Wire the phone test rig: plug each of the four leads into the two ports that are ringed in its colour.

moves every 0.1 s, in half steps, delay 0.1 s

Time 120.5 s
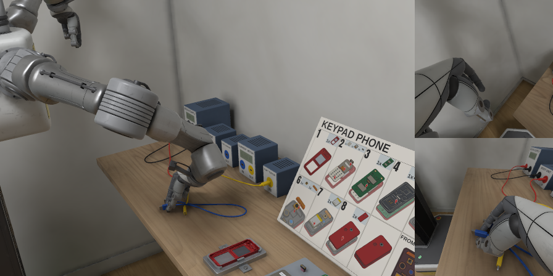C522 R459666526451587491484501599004t516537632i517567634m507548569r489545560e455566452 L385561620508600497512496401010t517468622i518431623m507453580r489457571e366481671

hold
Rt499494502i498505501m500500503r500500503
R498500503t499498502i499501501m499499511r500498511
R500502504t500499502i500499501
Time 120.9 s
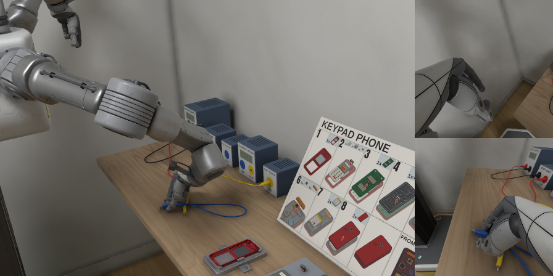C522 R459666526451587491484501599005t516536633i517568635m507547573r489544565e455566452 L385561620508600497513496401010t517468622i518431623m507453580r489457571e366481671

R497504505t500501501i500497501
R497504505t500503500i500496500
Rt501504500i501494500
R498504503t501505500i501494500
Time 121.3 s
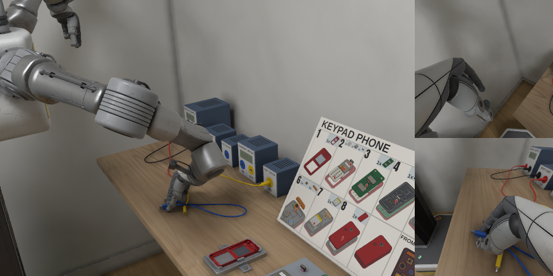C522 R459665526451587491484502599003t516536635i517564636m506547580r489543571e455566452 L385561620508600497512496401010t517468622i518431623m507453580r489457571e366481671

R498498503t501506500i500494500
R498490503t501507500i500494500
R496476503t500503499i500497499
R496462500t501511496i502487495m500500499r500501499
